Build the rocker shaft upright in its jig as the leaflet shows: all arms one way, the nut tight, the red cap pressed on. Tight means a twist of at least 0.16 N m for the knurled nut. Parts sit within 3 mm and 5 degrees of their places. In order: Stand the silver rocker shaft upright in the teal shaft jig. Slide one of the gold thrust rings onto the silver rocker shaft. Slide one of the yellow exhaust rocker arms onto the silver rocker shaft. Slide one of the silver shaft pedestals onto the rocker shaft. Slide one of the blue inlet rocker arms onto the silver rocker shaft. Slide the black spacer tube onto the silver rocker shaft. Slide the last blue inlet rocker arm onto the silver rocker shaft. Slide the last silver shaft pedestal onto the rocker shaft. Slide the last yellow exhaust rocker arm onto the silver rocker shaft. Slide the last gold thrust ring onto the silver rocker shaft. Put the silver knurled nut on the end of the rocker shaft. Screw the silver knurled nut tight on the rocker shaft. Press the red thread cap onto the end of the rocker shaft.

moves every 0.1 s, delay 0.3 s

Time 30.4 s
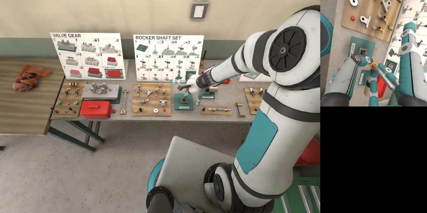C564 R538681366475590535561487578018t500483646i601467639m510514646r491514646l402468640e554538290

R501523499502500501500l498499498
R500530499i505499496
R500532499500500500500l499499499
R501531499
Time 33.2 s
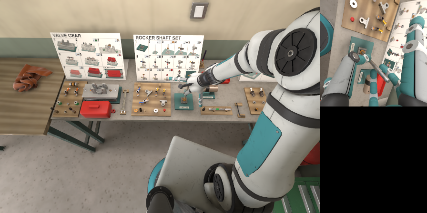C564 R538676366476591533560488579030t500477647i609465633m513519646r487518647l387463629e554536286

R501487499494500496500
R500484499492500494500
R498473500487500490500
R496465502483501488500t500502500m500499500r501499500
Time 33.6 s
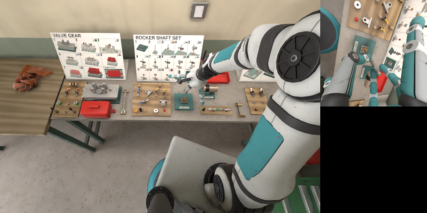C564 R538670366482596523559492580030t500477647i610465632m513519646r487518647l387463629e552535283

R481473507486506490500t500503499i503499497m499499499r501498499l501500501
R462487513492512494500t500504498i500499499m498497499r502497499l503501503
R453506515496516497500t500501500i503499497m500501500r501500500l501500500
R455521514498518499500t500499501i502499498m500500501l500500499
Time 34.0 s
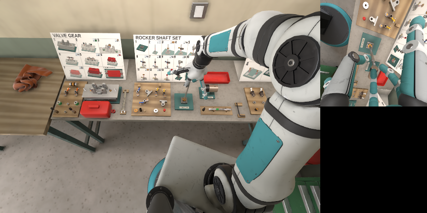C564 R537660367494600507559498581030t500477647i610465632m513519646r487518647l387463629e550535283

R464535510499518500500i505498495r499501501
R473545507499517500500i503499498l496499496
R480551505499516500500i504499496l496499496
R485553504500516500500m500499500
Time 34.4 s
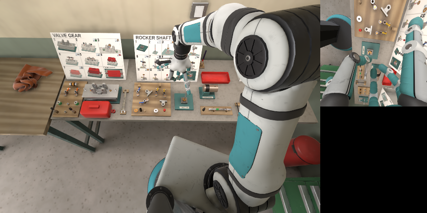C564 R517664373502600498578500563027t500479647i608465633m513518646r488517646l391464632e539543296

R489553502501516499500
R492550501501515499500
R495541500500511500500
R498530500500506500500
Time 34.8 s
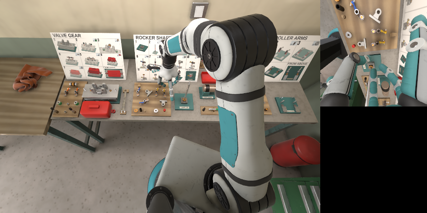C564 R509687376503600496591499541027t500479647i612464630m513518647r487517647l391464632e532557309

R500515499
R501504498
R501499498501500501500
hold
